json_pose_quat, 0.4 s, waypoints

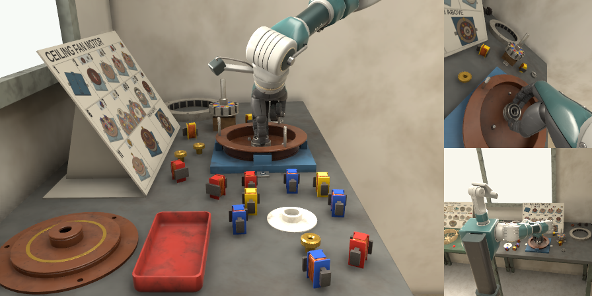R 547 -246 46, 0 -1 -100, -2 -100 1, 30, tips 15 22 125, 24 68 126, 6 65 125, -10 42 56, -22 42 51. Base. Camera 599 619 332, 4 -94 -34, -100 -3 -4
{"arm": {"position": [0.547, -0.246, 0.046], "rotation": [0.007, 1.000, -0.010, -0.002], "gripper": 0.030, "thumb": [0.015, 0.022, 0.125], "index": [0.024, 0.068, 0.126], "middle": [0.006, 0.065, 0.125], "ring": [-0.010, 0.042, 0.056], "little": [-0.022, 0.042, 0.051]}, "base": [0.000, 0.000, 0.000]}

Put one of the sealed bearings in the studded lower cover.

{"arm": {"position": [0.549, -0.251, 0.054], "rotation": [0.006, 1.000, -0.005, -0.003], "gripper": 0.045, "thumb": [0.015, 0.013, 0.124], "index": [0.024, 0.078, 0.126], "middle": [0.006, 0.080, 0.125], "ring": [-0.010, 0.042, 0.059], "little": [-0.022, 0.041, 0.052]}}
